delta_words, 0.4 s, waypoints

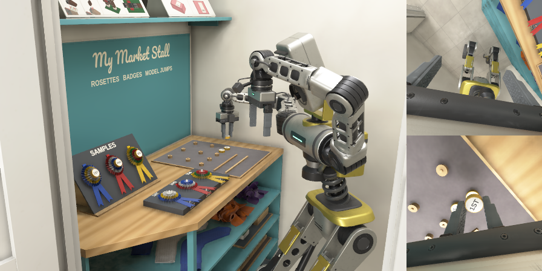R 122 592 2084, 0 100 0, 87 0 49, 31. L 177 342 1289, 0 100 0, -24 0 97, 110. Base. Camera 1533, 0 27 96, 100 0 0

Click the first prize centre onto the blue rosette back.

R left 53 up 8 near 138 cw 4 close 31 L right 0 B500500500
